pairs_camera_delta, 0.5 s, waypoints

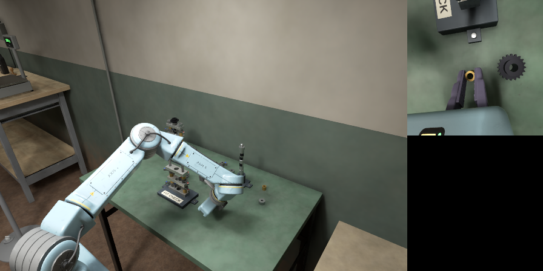R 12 279 1072, -42 58 70, 58 -42 70, 15. Base. Camera 767, -5 -88 -47

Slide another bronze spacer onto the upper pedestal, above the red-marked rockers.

position x=-59 y=-177 z=-36 rotation rx=+0.5 ry=+2.7 rz=+1.2 grip=-15 | base forward=+0 left=+0 turn_left=+0.0
